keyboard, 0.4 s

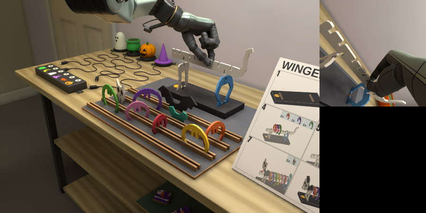R 156 299 939, 42 85 -32, 79 -17 60, 0, tips 20 46 148, 22 65 150, 8 54 76, -14 52 67. Base. Camera 464, 0 44 90, 100 1 0

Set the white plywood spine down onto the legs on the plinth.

> f3 k1 q2 j1
